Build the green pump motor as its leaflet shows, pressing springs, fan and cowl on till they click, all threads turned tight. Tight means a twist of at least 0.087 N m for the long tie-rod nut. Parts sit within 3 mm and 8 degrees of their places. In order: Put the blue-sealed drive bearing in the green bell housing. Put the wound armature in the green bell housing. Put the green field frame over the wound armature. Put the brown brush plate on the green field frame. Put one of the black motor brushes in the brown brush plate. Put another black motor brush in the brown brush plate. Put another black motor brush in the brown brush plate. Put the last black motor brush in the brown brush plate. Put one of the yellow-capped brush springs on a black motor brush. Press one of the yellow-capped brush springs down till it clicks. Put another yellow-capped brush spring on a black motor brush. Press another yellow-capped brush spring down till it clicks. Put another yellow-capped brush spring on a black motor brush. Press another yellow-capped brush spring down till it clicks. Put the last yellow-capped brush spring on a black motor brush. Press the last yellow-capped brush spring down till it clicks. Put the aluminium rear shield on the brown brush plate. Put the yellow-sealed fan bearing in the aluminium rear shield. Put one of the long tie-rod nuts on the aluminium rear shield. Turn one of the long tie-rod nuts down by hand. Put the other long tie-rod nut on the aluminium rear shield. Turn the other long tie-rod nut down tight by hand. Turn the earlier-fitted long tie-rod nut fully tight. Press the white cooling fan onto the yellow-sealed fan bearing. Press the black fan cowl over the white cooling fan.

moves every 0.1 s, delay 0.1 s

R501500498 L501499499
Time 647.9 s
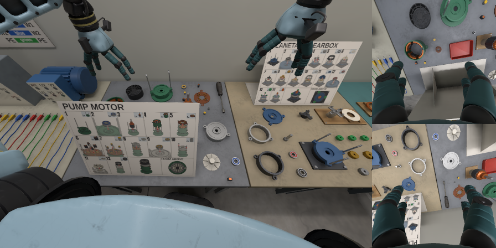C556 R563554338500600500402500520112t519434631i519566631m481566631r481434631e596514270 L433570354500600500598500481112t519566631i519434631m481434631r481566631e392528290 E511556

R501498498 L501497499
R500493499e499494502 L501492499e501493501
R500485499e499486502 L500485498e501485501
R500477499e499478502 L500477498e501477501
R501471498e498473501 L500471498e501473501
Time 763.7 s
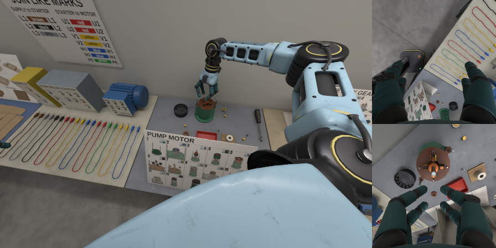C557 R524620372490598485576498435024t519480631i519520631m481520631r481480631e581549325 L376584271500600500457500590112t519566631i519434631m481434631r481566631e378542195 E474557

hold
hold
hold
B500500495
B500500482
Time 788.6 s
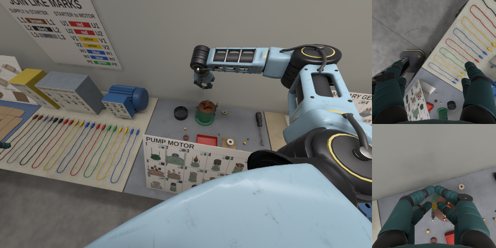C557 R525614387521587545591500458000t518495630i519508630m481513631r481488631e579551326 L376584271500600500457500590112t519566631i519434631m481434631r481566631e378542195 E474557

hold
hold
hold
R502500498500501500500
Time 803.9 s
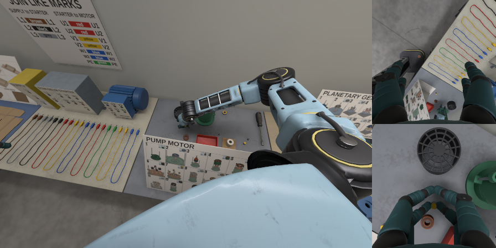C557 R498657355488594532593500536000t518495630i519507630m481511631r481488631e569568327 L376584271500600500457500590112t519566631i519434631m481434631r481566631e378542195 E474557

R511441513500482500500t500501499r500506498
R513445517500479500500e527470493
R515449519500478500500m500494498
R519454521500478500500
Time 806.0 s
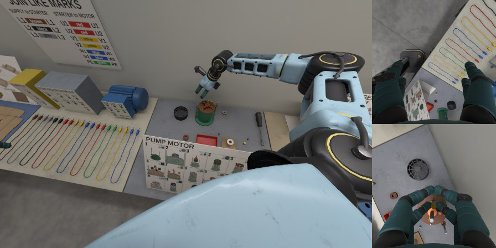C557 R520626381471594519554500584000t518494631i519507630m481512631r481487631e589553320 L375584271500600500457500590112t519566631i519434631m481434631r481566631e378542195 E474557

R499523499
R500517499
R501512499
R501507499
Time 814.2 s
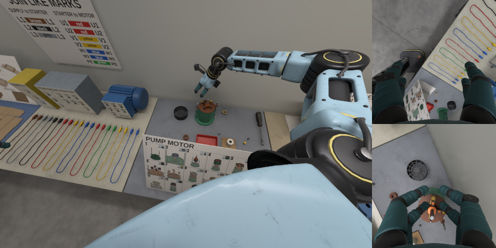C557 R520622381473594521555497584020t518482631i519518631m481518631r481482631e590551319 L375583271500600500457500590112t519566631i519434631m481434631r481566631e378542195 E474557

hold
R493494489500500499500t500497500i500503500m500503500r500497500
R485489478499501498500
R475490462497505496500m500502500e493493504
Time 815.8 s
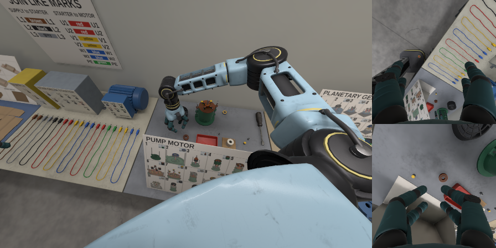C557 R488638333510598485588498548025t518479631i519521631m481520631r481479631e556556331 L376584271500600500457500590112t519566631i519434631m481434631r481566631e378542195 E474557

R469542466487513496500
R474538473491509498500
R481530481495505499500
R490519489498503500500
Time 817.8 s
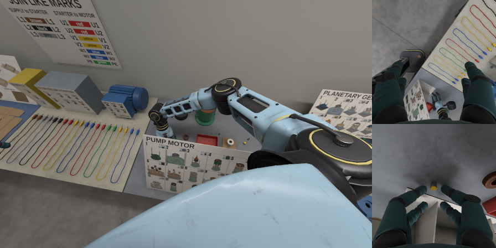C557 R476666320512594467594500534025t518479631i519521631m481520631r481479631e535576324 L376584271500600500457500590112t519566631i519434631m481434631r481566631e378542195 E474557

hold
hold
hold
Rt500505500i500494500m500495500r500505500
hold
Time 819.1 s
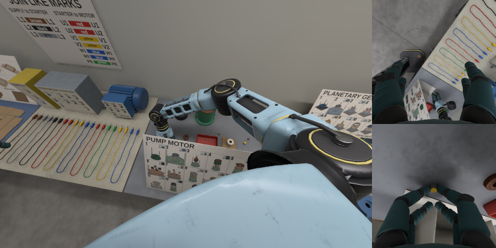C557 R476666321512594468594500534010t518486631i519513632m481509631r481491631e534576324 L376584271500600500457500590112t519566631i519434631m481434631r481566631e378542195 E474557

Rt500504499i500492497m500495498r500505498
Rt500508497i500486494m500490494r500510494
Rt500511495i500481491m500485491r500515491
Ri500483492m500486492r500514492
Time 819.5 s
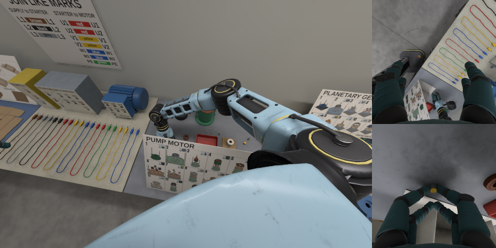C557 R476666321512594468594500534008t518487631i519511631m481506631r481494631e534576324 L376584271500600500457500590112t519566631i519434631m481434631r481566631e378542195 E474557

R501492500i500483492
R502480500t500510496
R507465505500503500500e514478511
R515453512500510500500
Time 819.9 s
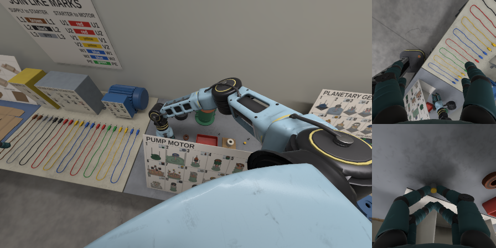C557 R476664321512594468594500534007t518488630i519511631m481505630r481494630e535575325 L376584271500600500457500590112t519566631i519434631m481434631r481566631e378542195 E474557

R525449521500518500500
R533451528500526500500
R540457533499531500500
R545462536499535500500
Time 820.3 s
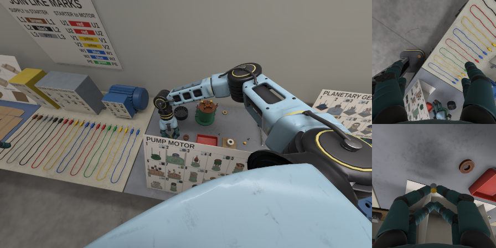C557 R482648327506594467599500517007t518488630i519511631m481505630r481494630e548565330 L376584271500600500457500590112t519566631i519434631m481434631r481566631e378542195 E474557

R548467538499538500500
R549470539499539500500
R549473540499539500500
R549475541499538500500
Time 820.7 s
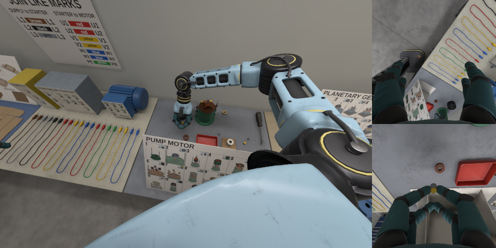C557 R497636339491594467596500474007t518488630i519511631m481505630r481494630e569558329 L376584271500600500457500590112t519566631i519434631m481434631r481566631e378542195 E474557

R548478542500534499500e536487486
R547480542500530499500
R541484538500523499500
R533489532500515500500
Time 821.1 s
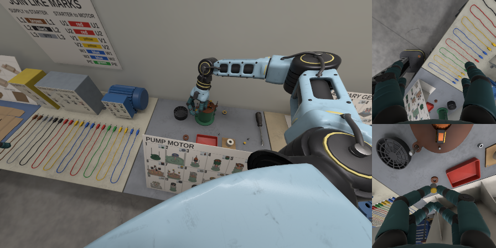C557 R513628354478594474577500436007t518488630i519511631m481505630r481494630e583554323 L375584271500600500457500590112t519566631i519434631m481434631r481566631e378542195 E474557

R521493522500508500500
R511497511
hold
hold
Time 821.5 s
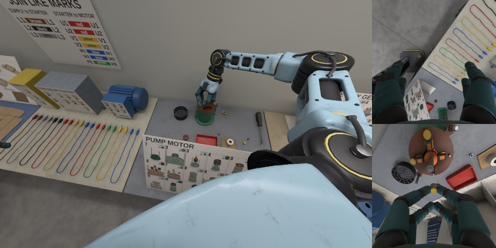C557 R522625363474594476567500426007t518488630i519511631m481505630r481494630e586553321 L375584271500600500457500590112t519566631i519434631m481434631r481566631e378542195 E474557

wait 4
R500500499
hold
hold
hold
R500508498499499498500t500515493i500475486m500479487r500521487
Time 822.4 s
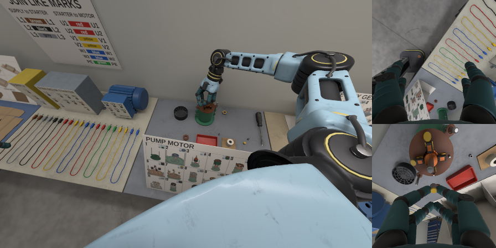C557 R522625363475594477567500426007t518488630i519511631m481505630r481494630e586553322 L376584271500600500457500590112t519566631i519434631m481434631r481566631e378542195 E474557

R499517498498499497500t500521489i500467479m500471480r500529480
R499524498497499497500
R499524499i500467479m500471480r500529480
R500517499
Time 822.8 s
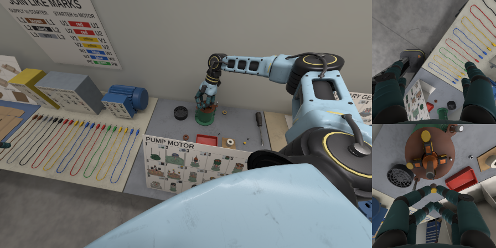C557 R521632363478594474568496427006t518489630i519510631m481505630r481495630e583556323 L375584271500600500457500590112t519566631i519434631m481434631r481566631e378542195 E474557

R501511498
R501506499
R501506499
R501507500
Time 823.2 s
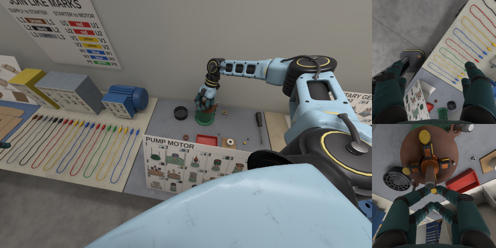C557 R521635363478594474568496427006t518489630i519510631m481505630r481495630e582557324 L376584271500600500457500590112t519566631i519434631m481434631r481566631e378542195 E474557

R501508500
hold
hold
R501500499
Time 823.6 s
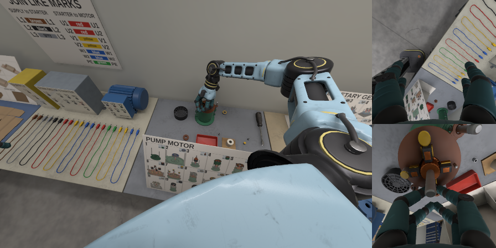C557 R521638363478594473568495427006t518489630i519510631m481505630r481495630e581558324 L376584271500600500457500590112t519566631i519434631m481434631r481566631e378542195 E474557

hold
hold
Rt500511495i500482491m500484491r500516491
Rt500501500i500501500m500499500r500499500
Rt500498500i500502500m500502500r500498500
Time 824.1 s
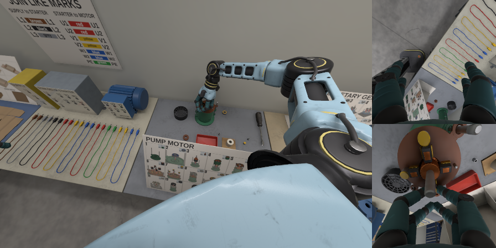C557 R521638363478594474568496427006t518488630i519511631m481505630r481494630e581558324 L376584271500600500457500590112t519566631i519434631m481434631r481566631e378542195 E474557

Rt500496500i500503500m500504500r500496500
Rt500494500i500505499m500509500r500492500
Rt500494500m500509500r500492500
Rt500498501i500503500m500508501r500493501
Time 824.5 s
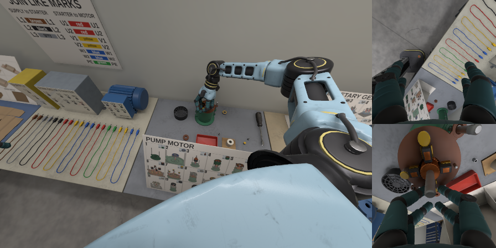C557 R521638363478594474568496427016t518483630i519516631m481511630r481488630e581558324 L376584271500600500457500590112t519566631i519434631m481434631r481566631e378542195 E474557

hold
R501497499
R501493499
R501490499r500499500
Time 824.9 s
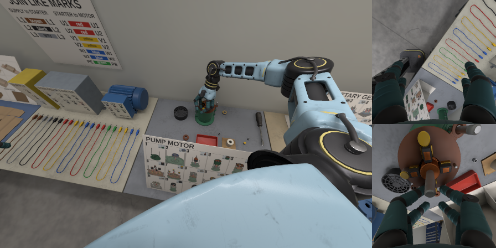C557 R522637363478594474568496427019t518482631i519518631m481517631r481483631e581558324 L376584271500600500457500590112t519566631i519434631m481434631r481566631e378542195 E474557

R500489499
R500490499
hold
hold
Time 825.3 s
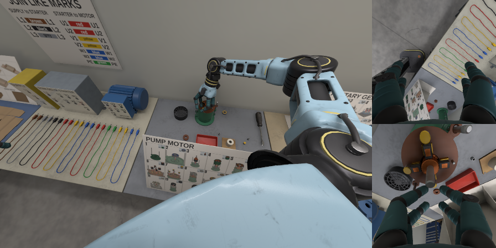C557 R521634363478594474568496427019t518482631i519518631m481517631r481483631e582557324 L376584271500600500457500590112t519566631i519434631m481434631r481566631e378542195 E474557

hold
hold
Rt500505500i500495500m500495500r500505500
hold
Rt500505500i500495500m500495500r500505500
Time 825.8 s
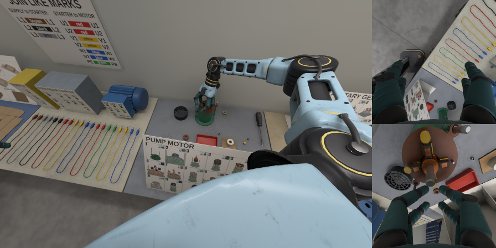C557 R521634363478594474568496427015t518485631i519516631m481515631r481485631e582557324 L376584271500600500457500590112t519566631i519434631m481434631r481566631e378542195 E474557

Rt500505500i500495500m500495500r500505500
Rt500505500i500495500m500495500r500505500
Rt500505500i500495500m500495500r500505500
Rt500505500i500495500m500495500r500505500
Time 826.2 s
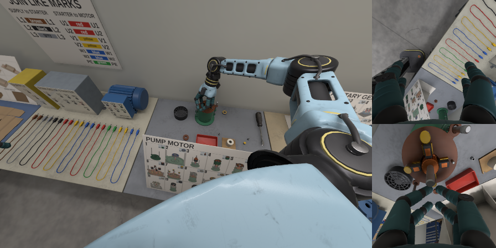C557 R521634363478594474568496427003t518491631i519510631m481509631r481490631e582557324 L376584271500600500457500590112t519566631i519434631m481434631r481566631e378542195 E474557

Rt500504500i500495500m500496500r500505500
R501500499t500508496i500487494m500487494r500513494
R501502499t500520488i500470480m500470480r500530480
R501503499t500516492i500476486m500476486r500523486
R501504499t500508496i500487493m500486493r500513493
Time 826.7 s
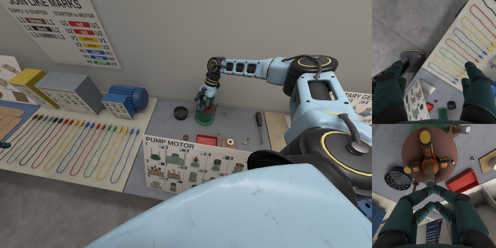C557 R521634363478594474568496427000t518495630i519506631m481505631r481495631e582557324 L376584271500600500457500590112t519566631i519434631m481434631r481566631e378542195 E474557

R501504499t500501499i500496498m500496498r500503498
Ri500496498m500496498
R501504499i500496498m500496498
Rt500512493i500478486m500479486r500521487
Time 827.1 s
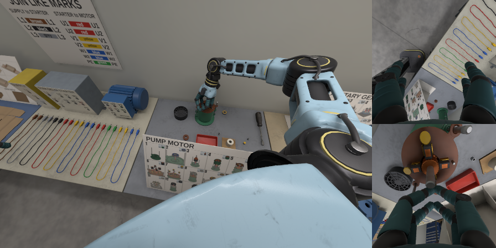C557 R522635364478594474568496427000t518495630i519507631m481506631r481493631e582557324 L375584271500600500457500590112t519566631i519434631m481434631r481566631e378542196 E474557

Rt500523484i500463470m500464470r500536471
Rt501527478i500458458m500459458r500541459
R501503498t501527479i500458459m500459460r500541460
R501506498r500541460
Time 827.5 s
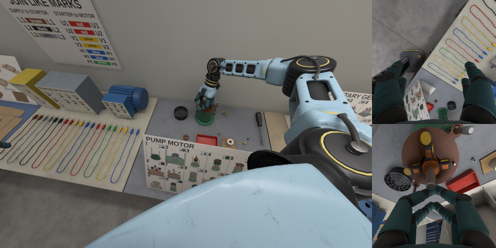C557 R522635364478594474568496427000t518498627i519506630m481504629r481495630e582557324 L375584271500600500457500590112t519566631i519434631m481434631r481566631e378542196 E474557

R501510499t500526481i500457459
R501513499m500459460r500542460
R501514499t500496504i500503501m500501502r500500502
R501515499
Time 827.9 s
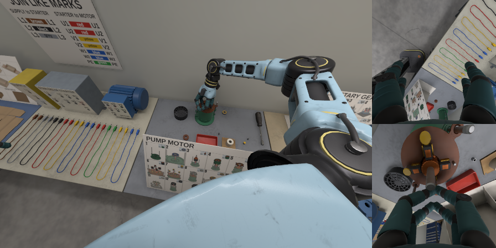C557 R521636364478594475568496427000t518498627i519506630m481504629r481495629e582558325 L375584271500600500457500590112t519566631i519434631m481434631r481566631e378542197 E474557

R501514499
R502509498t501496505m500498500r500503500
R503504497t501495503i500489496m500490495r500510495
R503501497t501496502i500488496m500489495
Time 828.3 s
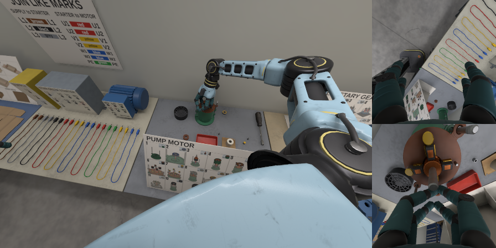C557 R521636365479595475568496427000t518501627i519512632m481507632r481493632e581558325 L375584271500600500457500590112t519566631i519434631m481434631r481566631e378542197 E474557

R503499497m500489495r500510495
Rt501499501i500489495m500489495r500511495
R501499498i500488495m500488494
R501499499500500501500t500502500i500488495m500486494r500513494
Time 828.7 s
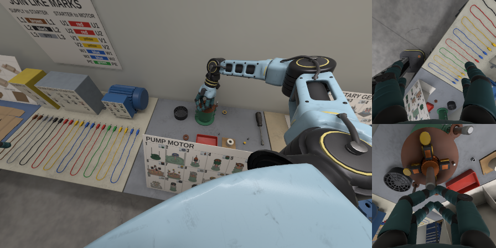C557 R522635363478594474568496427000t518498628i519509631m481506632r481494631e582557324 L375584271500600500457500590112t519566631i519434631m481434631r481566631e378542196 E474557

Rt500503499i500487494m500485493r500514493
R500500499t500504498i500486493m500484492r500516492
Rt500505498i500485492m500483491r500517491
Rt500503499i500487494m500486493r500514493
Rt500496501i500496497m500496497r500504497
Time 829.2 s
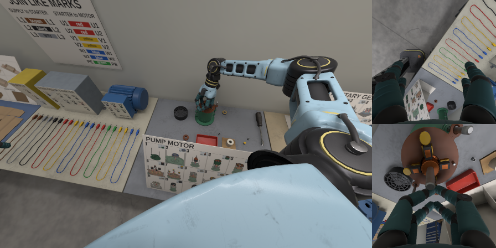C557 R521635363478594474568496427000t518497628i519508631m481505631r481494631e582557323 L375584271500600500457500590112t519566631i519434631m481434631r481566631e378542195 E474557

Rt500488502i500506499m500508499r500492499
R501500499t500485503i500510501m500513500r500488500
Rt500486502i500509501m500511500
Rt500494501
Rt500499500i500502500
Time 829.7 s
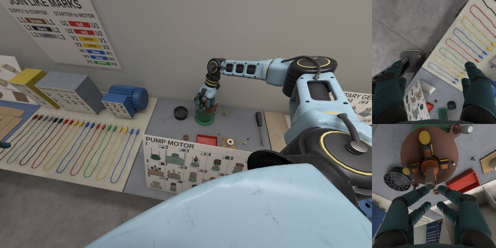C557 R521635363478594474568496427016t518483631i519516631m481515631r481485631e582557323 L375584271500600500457500590112t519566631i519434631m481434631r481566631e378542195 E474557

Rr500499500
R501497499
R500492499
R500484499
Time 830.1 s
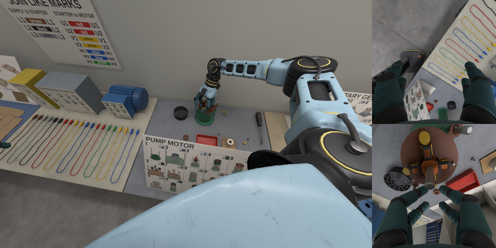C557 R522635363478594474568496427019t518482631i519517631m481518631r481482631e582557323 L376584271500600500457500590112t519566631i519434631m481434631r481566631e378542195 E474557

R500475499
R501470499
R501469499e504486499
R501476499e501488500
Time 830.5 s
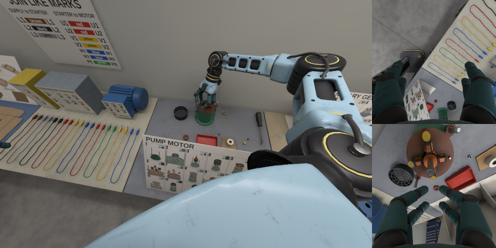C557 R522626363477594474568496427019t518482631i519517631m481518631r481482631e584555323 L376584271500600500457500590112t519566631i519434631m481434631r481566631e378542195 E474557

R500485499e499493501
hold
hold
hold
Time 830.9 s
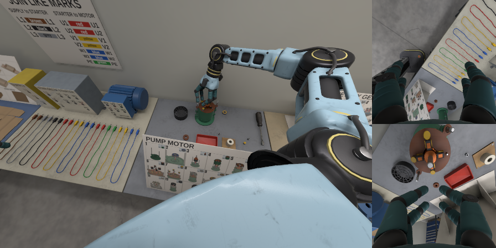C557 R521621363478594474568496427019t518482631i519517631m481518631r481482631e585552322 L375583271500600500457500590112t519566631i519434631m481434631r481566631e378542195 E474557

R508491492501505499500t500497500i500503500m500503500r500497500
R517484484502512497500
R531483474504522495500
R542488468505531492500
R547498467505537491500
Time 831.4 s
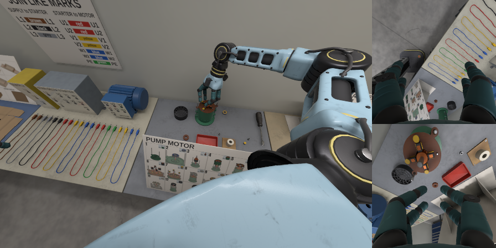C557 R526618359478595479559496419024t518479631i519520631m481520631r481480631e593550317 L376583271500600500457500590112t519566631i519434631m481434631r481566631e378542195 E474557

R545506470505539489500
R542513474503540488500
R538516477502540488500
R536518478500541488500
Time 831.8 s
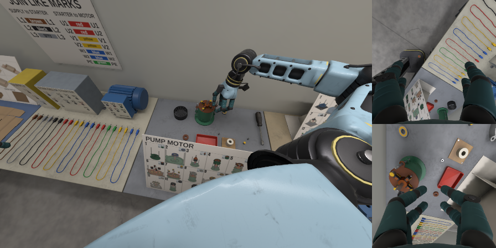C557 R541618350483598494518497402025t518479631i519520631m481521631r481479631e606551303 L375583271500600500457500590112t519566631i519434631m481434631r481566631e377542196 E474557

R534518479499540488500
R534519480497540488500
R533520481496540488500
R533522482495540488500
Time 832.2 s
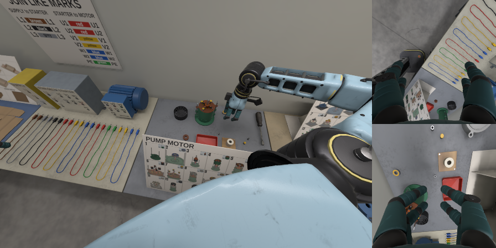C557 R553625342496600499470498405025t518479631i519520631m481521631r481479631e612552294 L375583271500600500457500590112t519566631i519434631m481434631r481566631e378542196 E474557

R532523482493540489500
R532524481492541490500
R533525481491541491500
R533528480491540492500
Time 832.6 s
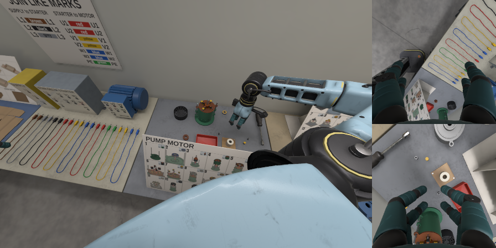C557 R565633336506599491429498430025t518479631i519520631m481521631r481479631e613552291 L375583271500600500457500590112t519566631i519434631m481434631r481566631e378542196 E474557

R534531478490540493500
R535535476489539495500
R533538476489537496500
R527536479492529497500
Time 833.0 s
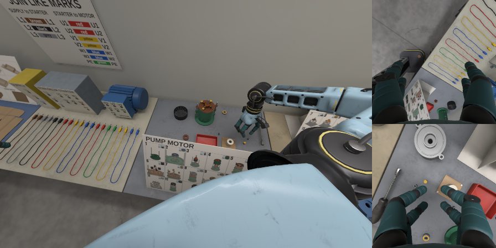C557 R576643329506597475404499471025t518479631i519520631m481521631r481479631e614552290 L375583271500600500457500590112t519566631i519434631m481434631r481566631e378542196 E474557

R520530483494520498500
R511519490497511499500
R505509495
hold
